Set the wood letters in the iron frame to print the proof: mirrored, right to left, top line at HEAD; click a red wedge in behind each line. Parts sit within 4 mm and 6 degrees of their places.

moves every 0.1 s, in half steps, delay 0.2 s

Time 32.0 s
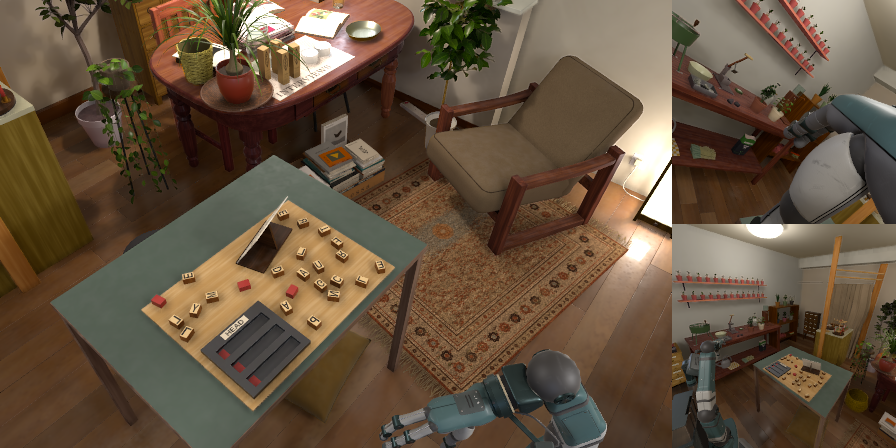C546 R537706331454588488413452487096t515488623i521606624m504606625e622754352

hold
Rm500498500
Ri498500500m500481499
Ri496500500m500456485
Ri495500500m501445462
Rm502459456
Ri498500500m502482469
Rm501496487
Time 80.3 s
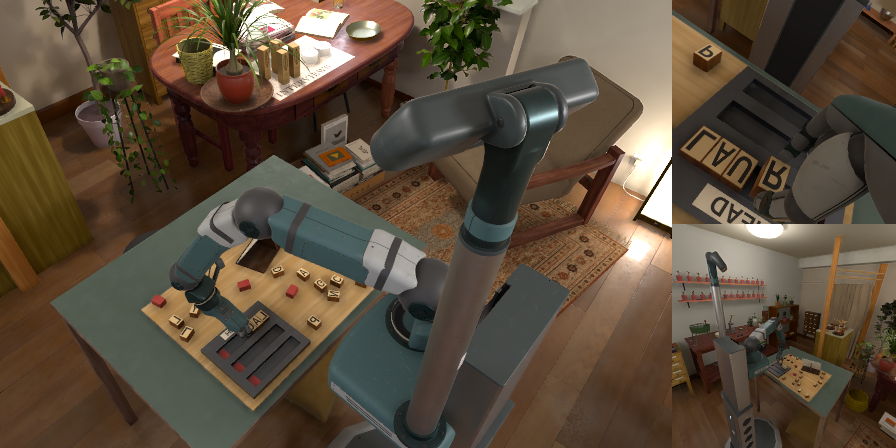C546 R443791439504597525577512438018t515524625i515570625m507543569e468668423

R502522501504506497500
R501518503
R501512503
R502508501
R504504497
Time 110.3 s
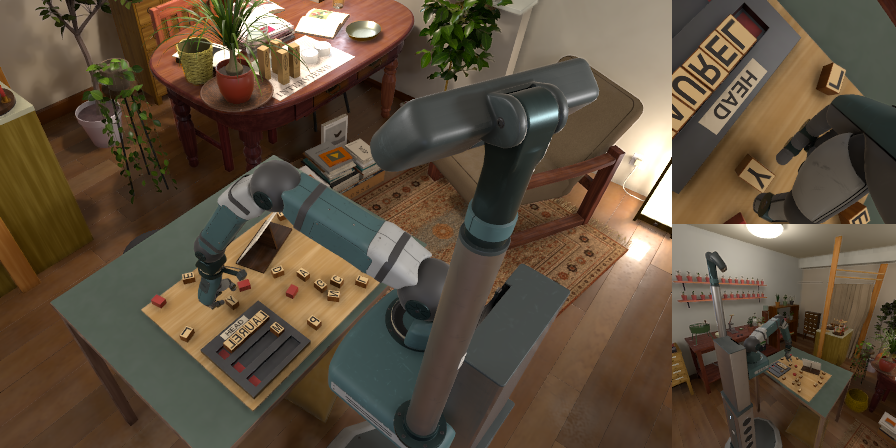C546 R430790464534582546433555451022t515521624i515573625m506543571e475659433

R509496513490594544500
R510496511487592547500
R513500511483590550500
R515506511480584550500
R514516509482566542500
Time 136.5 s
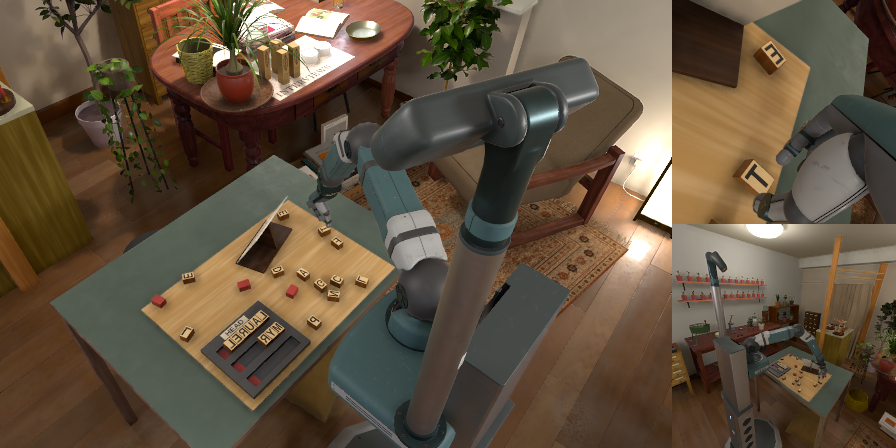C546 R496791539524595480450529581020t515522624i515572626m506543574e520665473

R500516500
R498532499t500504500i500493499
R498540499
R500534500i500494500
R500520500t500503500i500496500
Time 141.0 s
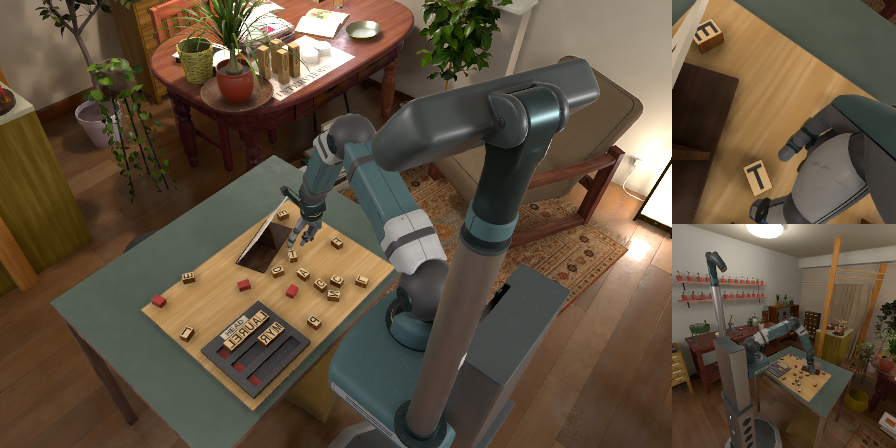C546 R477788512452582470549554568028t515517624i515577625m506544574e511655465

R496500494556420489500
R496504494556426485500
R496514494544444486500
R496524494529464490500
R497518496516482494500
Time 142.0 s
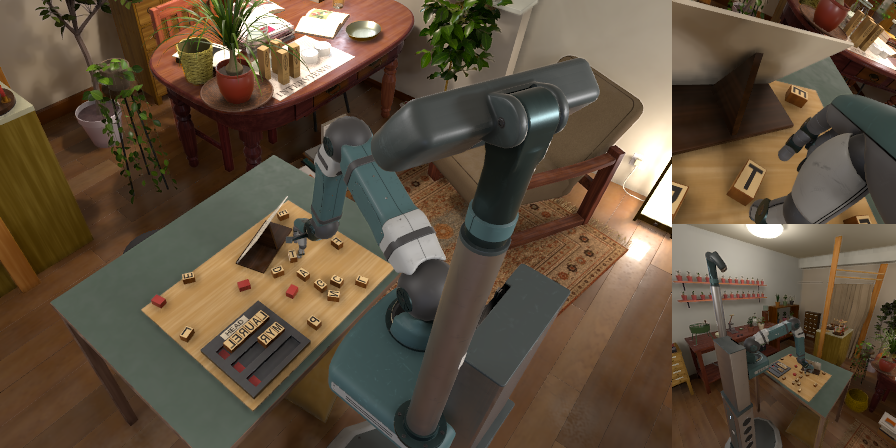C546 R477792512481598496476500597029t515517624i515577625m506544574e509657465

R480530499
R485526499500498500500i500495500
R492518498t500505500i500495500
Rt500504500i500495500
R500500500500500500500t500504500i500495500
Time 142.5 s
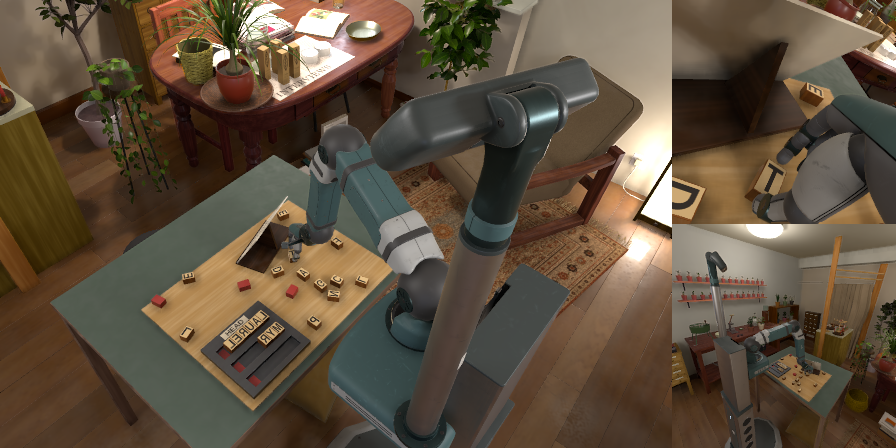C546 R473798511482598495474500596021t515522625i515572625m506544574e506662466

Rt500502499i500497499m500500499
R500500500t500503499i500496499m500500497
Rt500506499i500495499
R500496500m500500497
R499472497i501495499m500500497
R497448488500498500500
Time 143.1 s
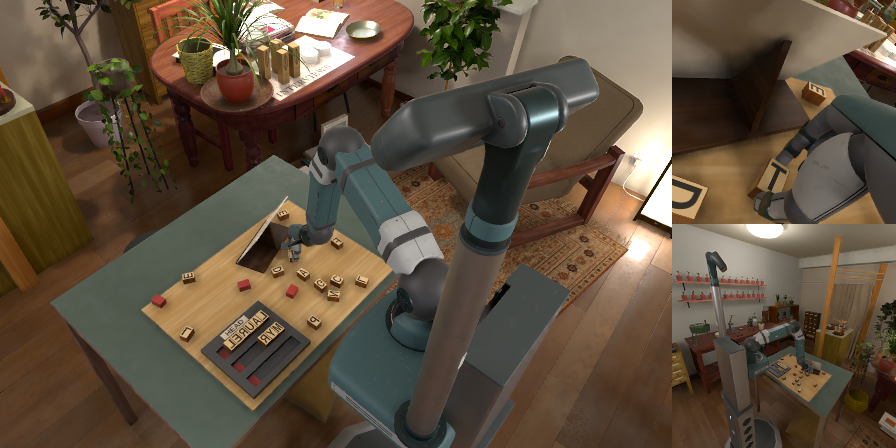C546 R473798511482598495474500596018t515524624i515570625m506544572e506663466

R490448455498494499500
R482464421496488498500
R474482397495482496500
R468494385495480496500
R467500378495478497500
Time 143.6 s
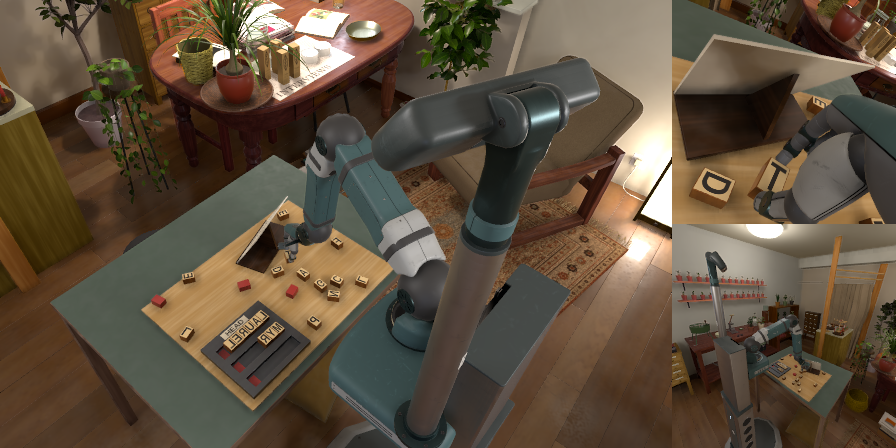C546 R471788500483598493468501595018t515524625i515570625m506544569e505652461

R467500378495476497500
R467500378495474496500
R466500375495472496500
R466500375495472496500
R466500377495470496500
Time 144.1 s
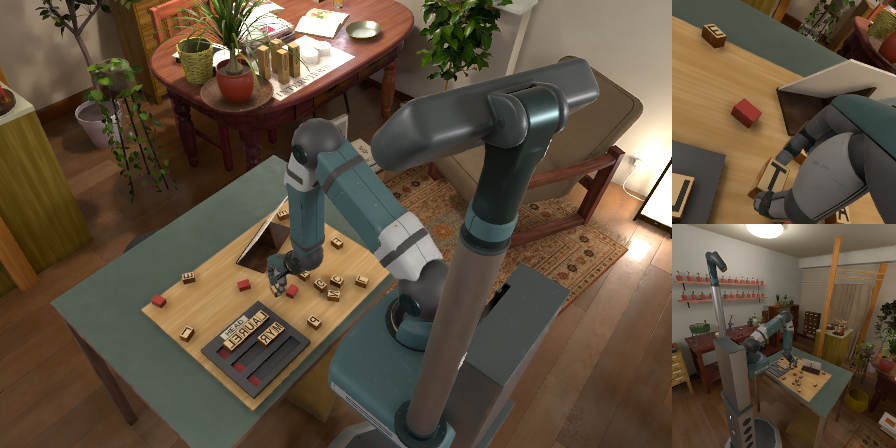C546 R463788468489598486448506585018t515524625i515570625m506544569e494647449

R466502377495468496500
R466504380497468496500
R474510401496474498500
R480516431496482498500
R489512464
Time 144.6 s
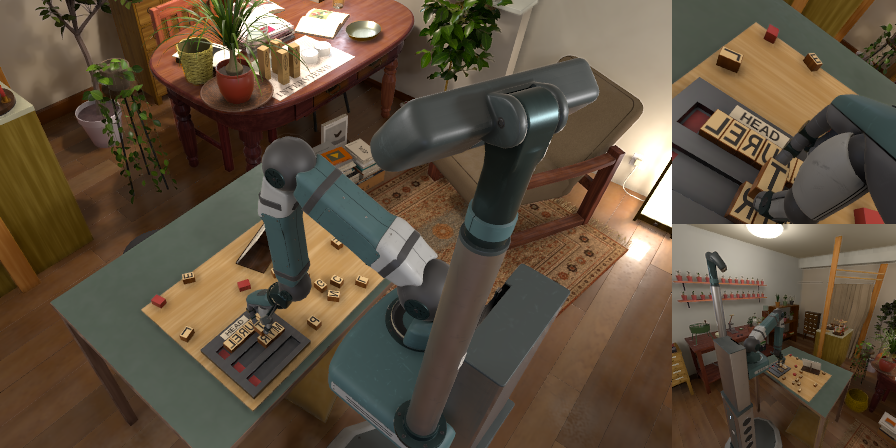C546 R456788437497598481426511567018t515524625i515570625m506544569e481646432

R493504486
hold
hold
R501510498
R503518499
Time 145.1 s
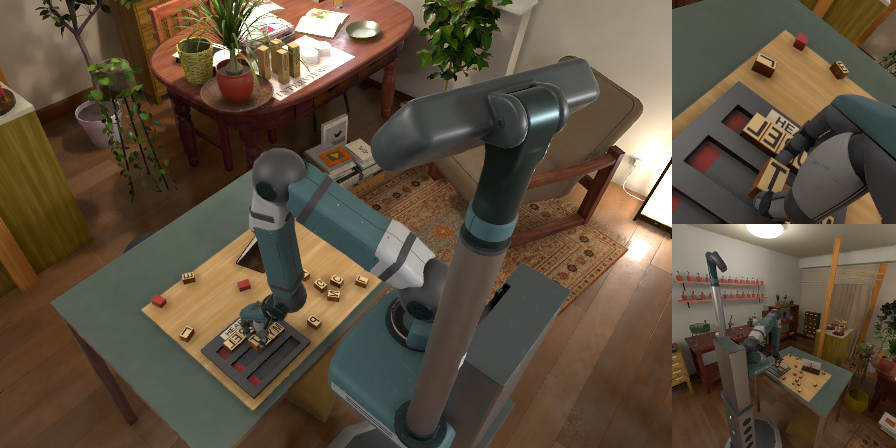C546 R454790430499598480423512563018t515524625i515570625m506544569e477648426

R502520501
R501518503
R502514501
R499508502
R498504504
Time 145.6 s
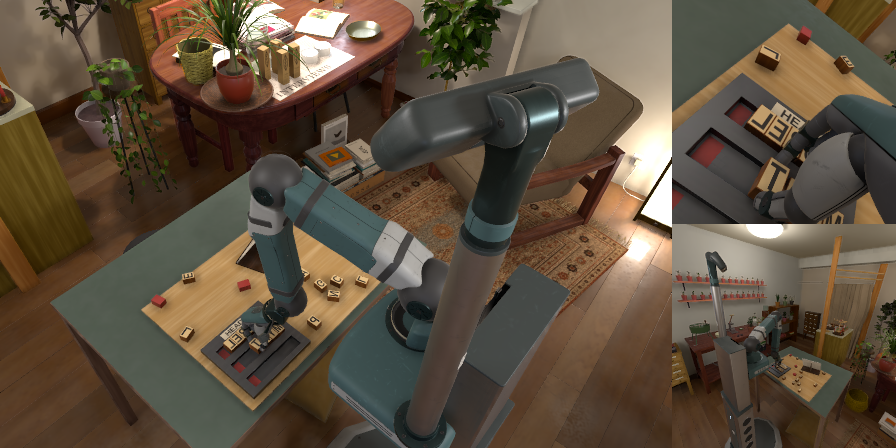C546 R454795430499598480423512563018t515524625i515570625m506544569e475652427

R498504504500502500500
R501506503502502505500
R505510503506502512500
R508510502507502517500
R509506500507500517500
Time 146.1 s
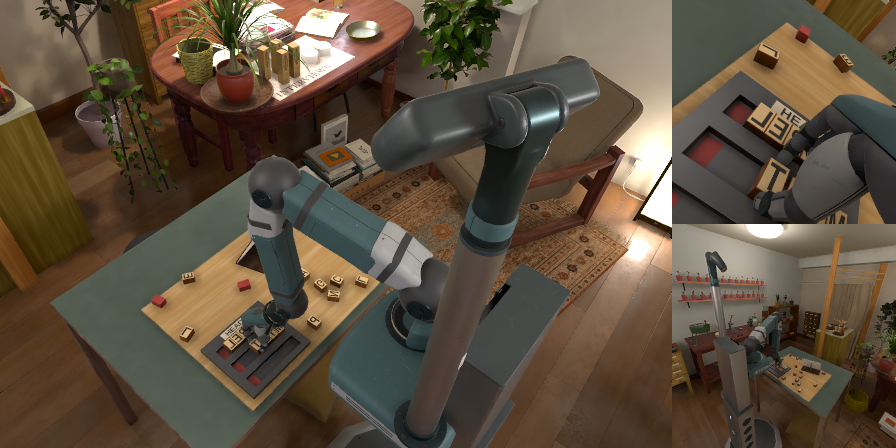C546 R454796431496598481423509563018t515524625i515569625m506544569e475654428

R505502498505500509500
hold
R500500500
hold
Rt501504499i500497499m500500499
Rt500501500i500499500
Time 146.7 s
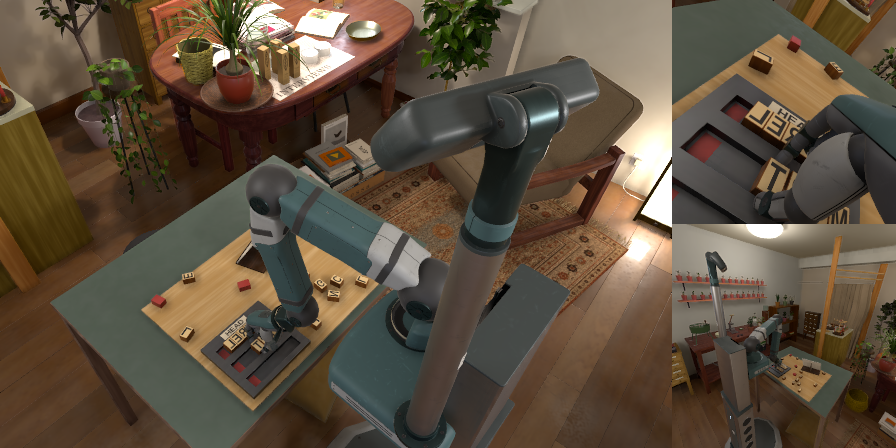C546 R455797431488598485423500564018t515524625i515569625m506544569e473659429

Rt500499500i500501500m500500501
Rt500497500i500503500m500500501
R500496500t500496500i500503500
R497474501
R488454503m500500502
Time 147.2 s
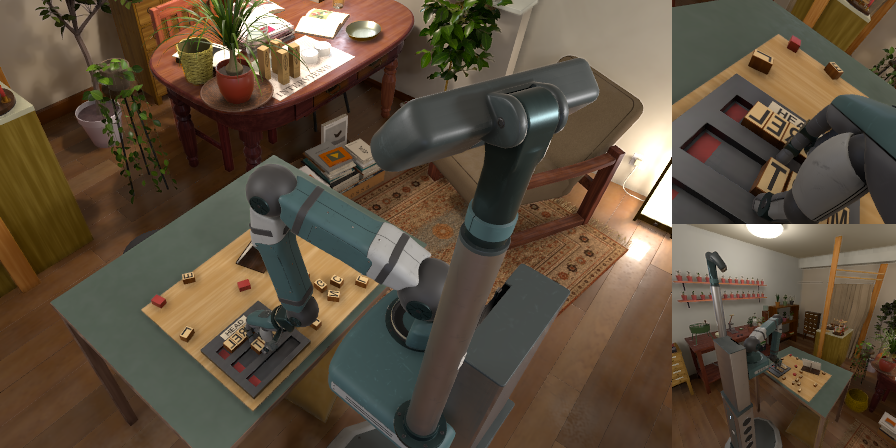C546 R455797431488598485423500564021t515522625i515572625m507544569e473659429

R459454507500492491500m500500503
R427468514501486485500t500503500m500500504
R400482519501482480500t500507499i500496500m500500502
R389494523501478479500t500502500i500499500m500500502
R386496521500478478500i500499500
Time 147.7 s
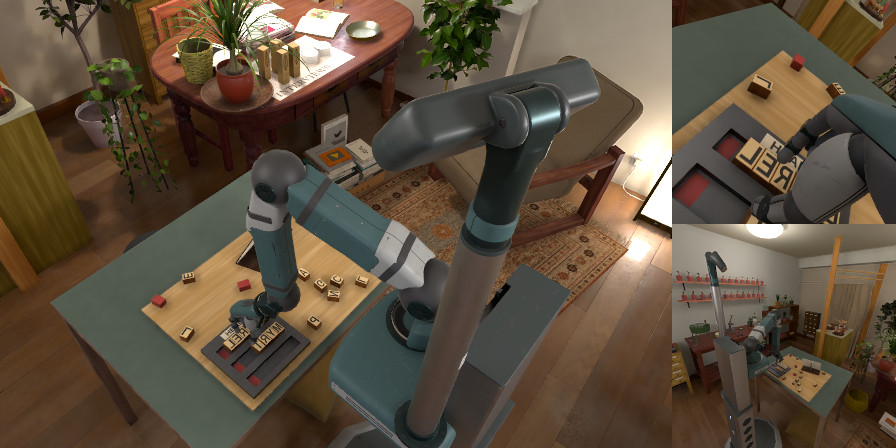C546 R444788433496599485419506559023t515521625i515573625m507544573e477648426

R386498521500478478500
R389500520500478478500t500499500
R393504520501480480500
R419512517500486487500
R447518510500490491500
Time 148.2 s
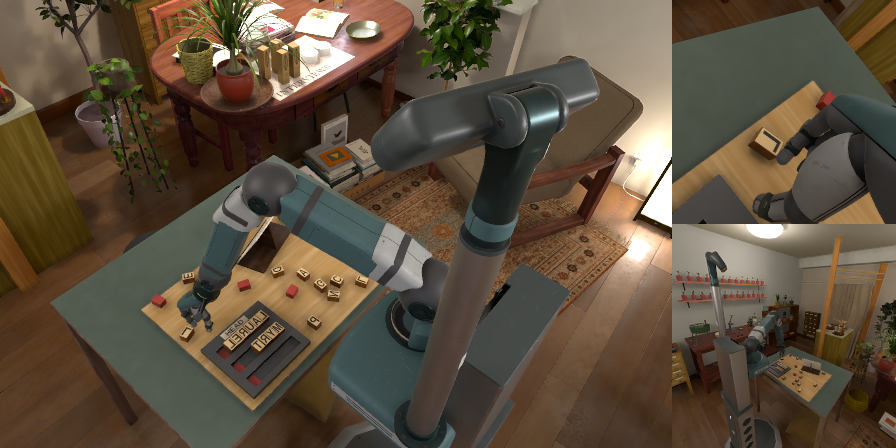C546 R415788439520597486412524541021t515522625i515572625m507544574e473652422

R474512503
R493504501
hold
hold
R500518500
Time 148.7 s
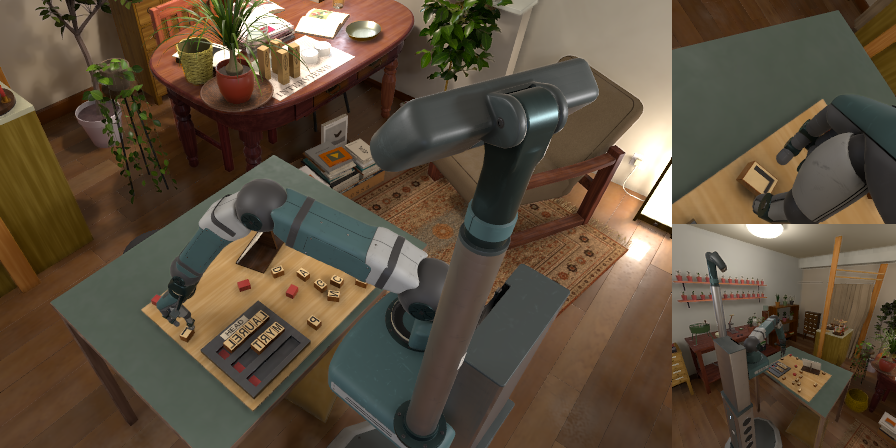C546 R405791440527596488411529536021t515522625i515572625m507544574e469662422

R497534501t500506500i500495500
R499540502
R499534502i500495500
R500520500t500505500i500495500
R500508500t500505500i500495500
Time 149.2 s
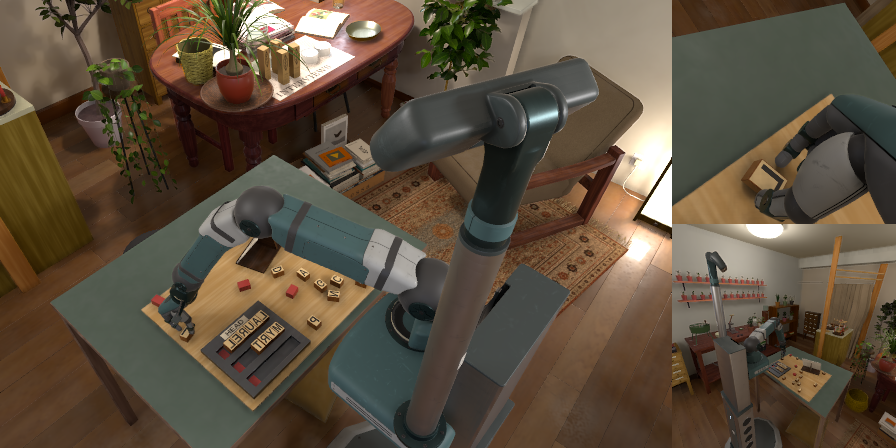C546 R405798441526596488411529536014t515527625i515568625m507544574e468667423

Rt500500499i500495500
R500500500t500503499i500497499
Rt501505499i501497499m500500497
Rt501507499i501496499
R500494500500502500500m500500497
